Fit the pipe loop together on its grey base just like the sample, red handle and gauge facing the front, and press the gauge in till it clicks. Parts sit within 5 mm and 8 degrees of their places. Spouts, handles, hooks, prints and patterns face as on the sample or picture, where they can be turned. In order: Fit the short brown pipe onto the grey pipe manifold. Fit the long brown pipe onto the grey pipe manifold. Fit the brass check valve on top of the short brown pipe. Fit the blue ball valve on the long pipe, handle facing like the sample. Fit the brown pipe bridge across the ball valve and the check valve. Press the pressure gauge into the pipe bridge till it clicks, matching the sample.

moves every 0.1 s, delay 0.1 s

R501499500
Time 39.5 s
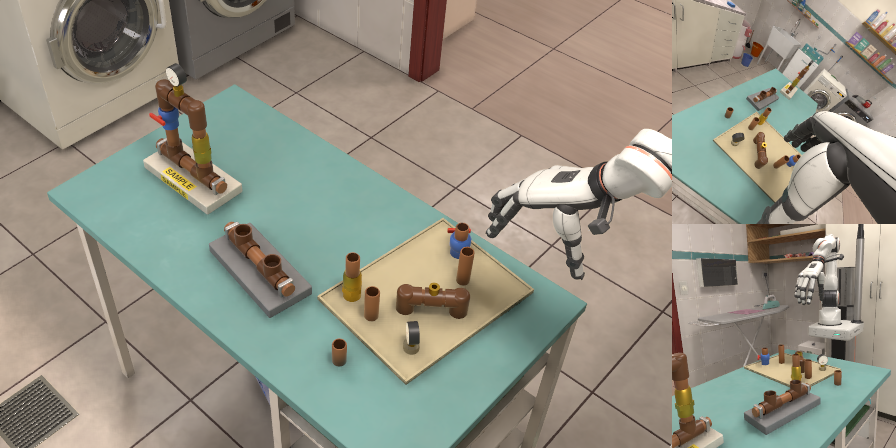C546 R586772503500600501423500564136t521485675i530648677m506649678r482650673l460647646e708695444

hold
Ri501500500m501500500r500485502l500497502
Ri503500500m502500500r501441491l502469509
Ri503500500m503500500r502417458l509424494
Rr503431425l510415454
Rr502470436l506447436
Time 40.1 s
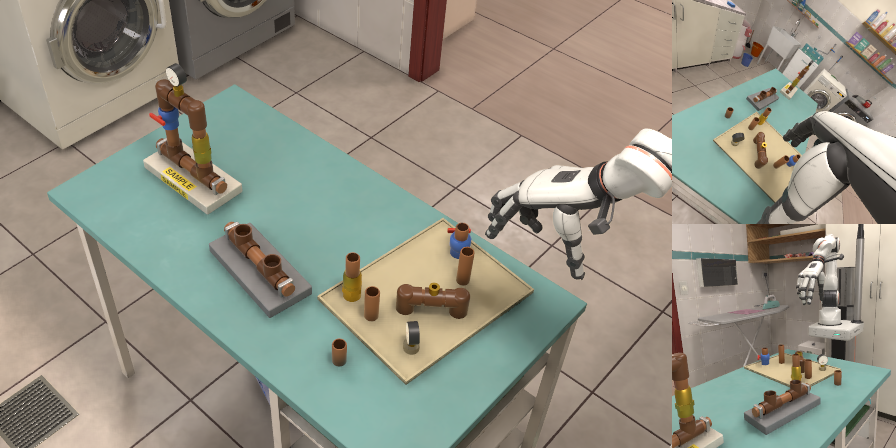C546 R586772503501600501423500564136t521485675i533648677m508649678r484572645l466586649e708695444

Rl501486452
Rr501500492l500500482
Rr501500497l501500496
Rl501500497 B501497500
B505490500
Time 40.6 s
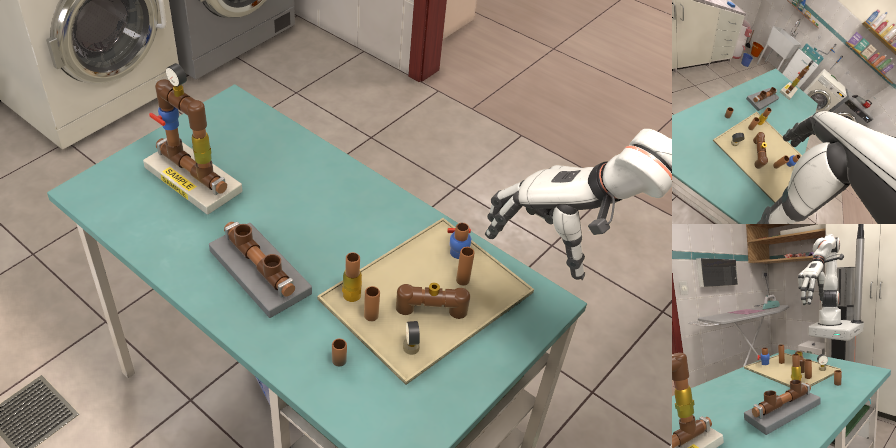C546 R586772503501600501423500564136t521484675i533648677m509649678r486557595l470554589e708695444

B511479500
Rl501501498 B516469500
B520460500
B523453499
R500500501l500501499 B526447499
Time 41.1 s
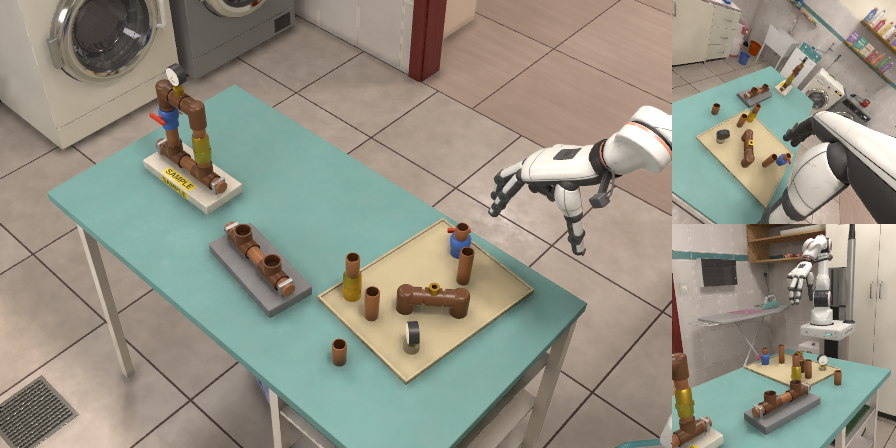C546 R590772519501600501423500564136t521484675i533648677m509649678r486557594l470555586e712695458

B528444500
B529442500
B529442500
B527444500
B525448499
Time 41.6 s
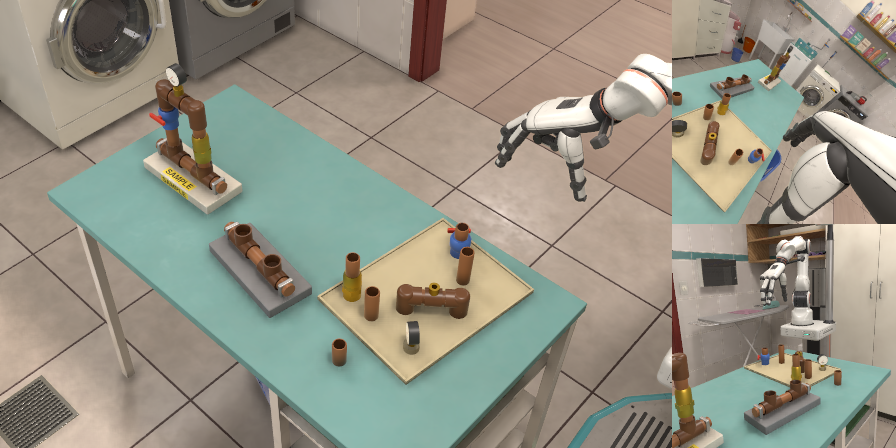C546 R597772554501600501423500564136t521484675i533648677m509649678r486557594l470556585e719695492

B523453499
B520460500
B516469500
B511478500
B506489500
